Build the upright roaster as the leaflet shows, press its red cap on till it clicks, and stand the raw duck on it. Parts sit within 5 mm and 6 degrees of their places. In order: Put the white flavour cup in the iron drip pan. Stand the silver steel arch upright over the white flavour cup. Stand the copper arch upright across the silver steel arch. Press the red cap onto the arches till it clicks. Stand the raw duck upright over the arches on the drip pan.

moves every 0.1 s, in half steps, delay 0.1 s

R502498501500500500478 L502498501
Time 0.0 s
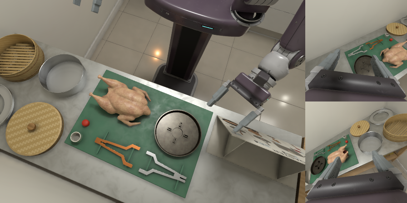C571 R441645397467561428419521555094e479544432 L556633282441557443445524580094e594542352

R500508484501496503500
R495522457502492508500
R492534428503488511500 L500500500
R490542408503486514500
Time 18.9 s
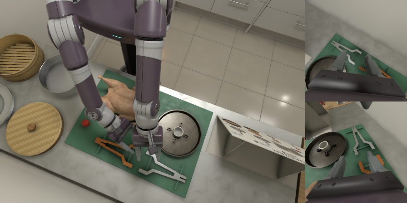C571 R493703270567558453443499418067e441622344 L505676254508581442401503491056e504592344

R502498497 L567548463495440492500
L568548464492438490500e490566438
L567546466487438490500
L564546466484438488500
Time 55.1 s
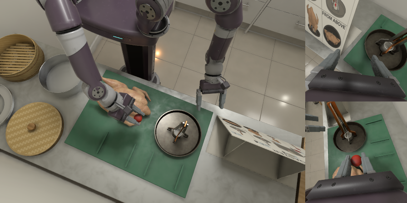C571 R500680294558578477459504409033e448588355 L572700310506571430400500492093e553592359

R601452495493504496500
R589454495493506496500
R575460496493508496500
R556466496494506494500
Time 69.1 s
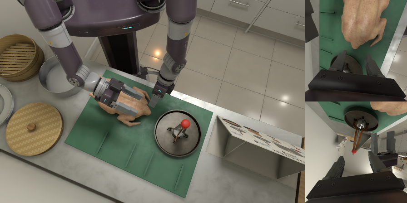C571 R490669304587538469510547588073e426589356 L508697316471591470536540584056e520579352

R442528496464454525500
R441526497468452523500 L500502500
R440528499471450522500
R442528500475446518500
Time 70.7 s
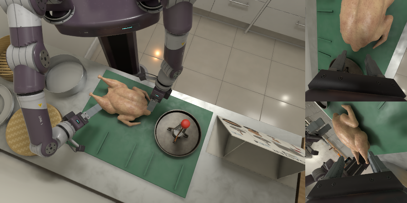C571 R444691307541555573437575479073e417625323 L507701314471591468536541584056e520582351

R504536533503484499500
R512530531
R507514516e505498499
R504502505500500500500
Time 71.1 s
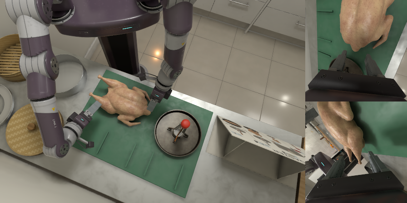C571 R444697312533553578441576474073e419628323 L507701315471590468536541584056e520582351

R502498501
hold
hold
hold
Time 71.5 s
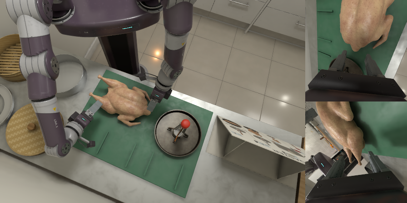C571 R445698312533553578441576474073e420628323 L507701315471591468536541584056e520582351

hold
hold
R503498502 L501500503
hold
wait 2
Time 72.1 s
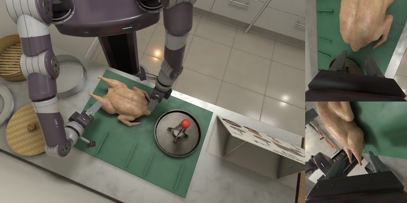C571 R445698312533553578441576474073e420628323 L507701315471591469536541584056e520582351

R507506511 L498508496
R514516520 L496520488
R519522530 L493532484
R519524535 L491536483
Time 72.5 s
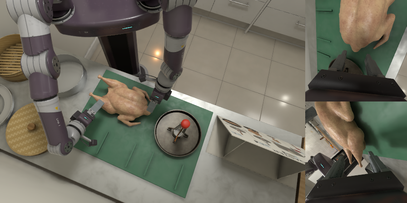C571 R447700315533553578441576474073e421628324 L506704313471591469536541584056e519586348

R517522534498502499500 L490538485
R514520532 L488536488
R509514524 L489530491
R504508516 L491524492
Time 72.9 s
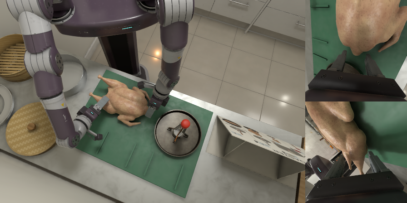C571 R450705321534553578441576474073e423627326 L504713309471591469536540584056e518594345

R501502510 L493518496
L495512497
L498506499
hold
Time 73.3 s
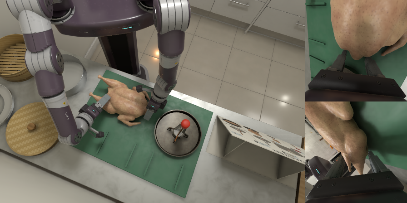C571 R451706323534553578441576474073e423627326 L503716308471591469536541584056e517597344

hold
hold
R501498503500500500460 L499498502500502500460
R501498503500500500460 L499498502500502500460
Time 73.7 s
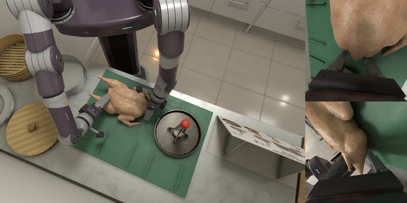C571 R451706323534553578441576474073e423627326 L503716308471590469536541584049e517597344

R501498503500500500460 L498498503500500500460
L498498503500500500490
R499498502 L498498503500500500490
R499498502500500500460 L497498505500500500490
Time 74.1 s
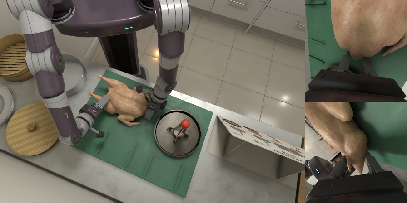C571 R451706323534553578440576474047e423627326 L503717308472591469536541584034e517597344

R503496499498500499490 L495498504500502500490
R503496499498500499490 L495498504500502500490
R503496499498500499490 L495498504500502500490
hold
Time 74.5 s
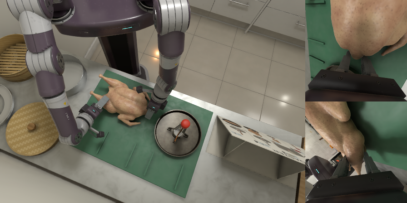C571 R451706323534552578441577474046e423628326 L503717308472591469536540584034e517597344

hold
hold
hold
R508486498 L492484505
R514476499497502498500 L491470504498502499500
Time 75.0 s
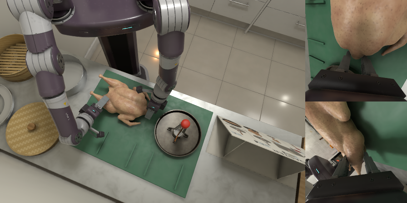C571 R451706323533553578441576474046e424627326 L503716307472591468537540584034e517596344

R517470499497510493500 L487460495498508496500
R516472500497518489500 L484458484498516496500
R516472500495526485500 L480458472496524495500
R519470500494530483500 L478456463495528492500
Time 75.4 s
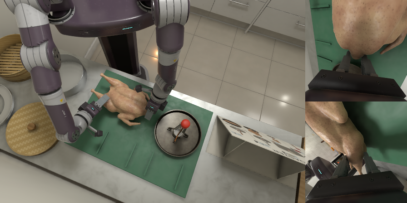C571 R452702323541555573440577477046e421620328 L503708303474591468547541578033e515590344

R525466501492532481500 L480448463493530491500
R531462500490532478500 L484440465492530490500
R537458501488530477500 L488432469490528489500
R542452500486530477500 L492428474488528488500
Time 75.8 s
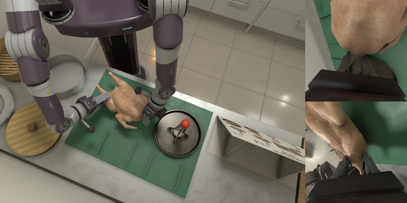C571 R456697324561554558444581484046e417610333 L502697293476591467566540563032e513582344

R548450498484530476500 L495424478488528488500
R550448498481528477500 L497420482487526487500
R552444494479526476500 L498418485484524488500
R554442492478526478500 L501414487484524488500
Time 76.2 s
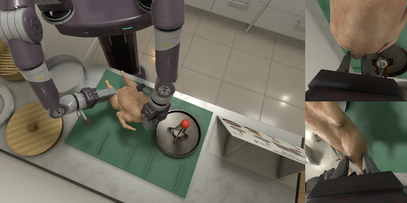C571 R465689326576552538450585484046e417600340 L504680286480589460581538544032e512571350

R557440490476524478500 L503412490484524488500
R558438488476524478500 L505412491481524489500
R560434485474524477500 L506410494480522490500
R561432483473522479500 L508410495480522490500
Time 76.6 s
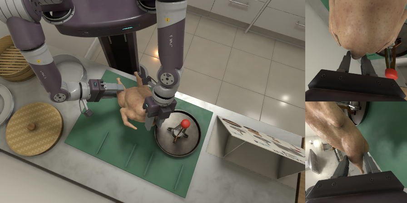C571 R476680325586548516455587479046e420592350 L507661282481584450591535523032e513561359

R562432479472520481500 L508410498479522492500
R561432476469520481500e523470532 L508412498477522491500
R562430474467522480500e525468524 L510412499477522491500
R563430473468522483490e527472525 L512416500478520494490e504486521
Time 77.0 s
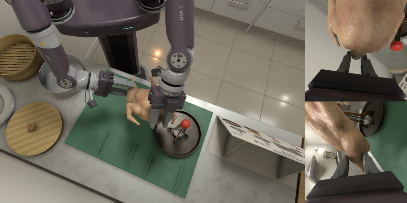C571 R488670322590543494457585470043e425585358 L511641279478576439595530502031e514554368

R563432468467520485490e527478525 L514416499475520495500e509478536
R561436469468520488490e526484527 L514416499473520495500e510482534
R553454478473518491467e527492521 L519418495474518493478e509486531
R532472486483512494500e517496510 L512452496484512495500e507494516
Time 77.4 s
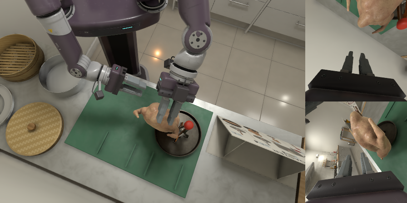C571 R501658315591532473459581458000e430581363 L514624278471565430595525483000e516550375

L505484496494504499500e502500504
Le502502501
hold
hold
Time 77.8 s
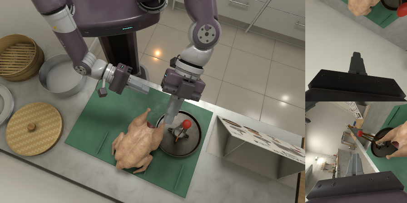C571 R502657314590531470459580457000e431581363 L515623277470564429595524480000e516550376

L499496506
hold
hold
hold
hold
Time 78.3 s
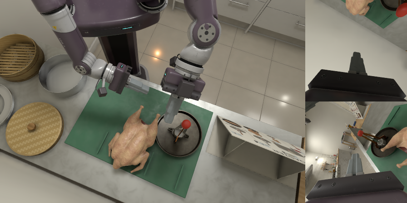C571 R502657315590531470459580457000e431581363 L515623278470564429595524481000e516550376

hold
hold
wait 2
B500502496
B501506487
